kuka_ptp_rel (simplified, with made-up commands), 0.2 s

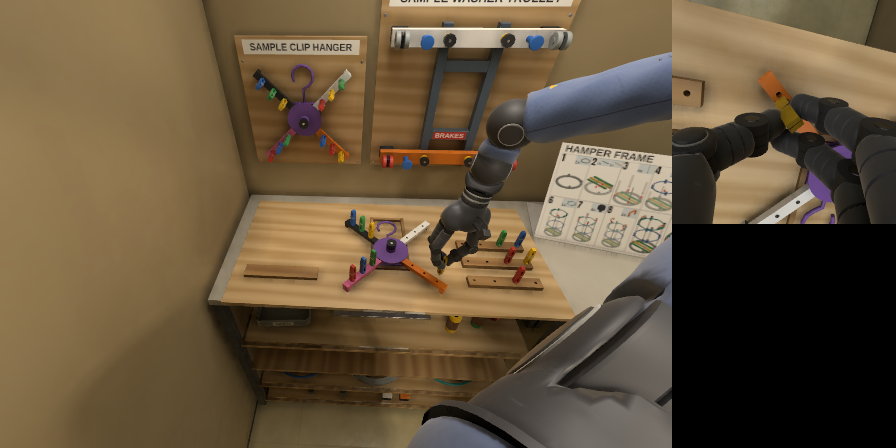R joints 7 111 -31 128 -53 11 60, 441 -585 938, 1 18 -98, 46 87 16, 0, tips 0 -10 174, 15 14 178, -15 -1 173. Torso joints 721. Base. Head -32 41. Camera 136 -66 1544, 63 -39 -67, -53 -85 -1

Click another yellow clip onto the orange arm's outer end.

PTP_REL {A1 -1.04, A2 -1.46, A3 -0.33, A4 -0.38, A5 0.31, A6 -1.71, A7 -0.45}
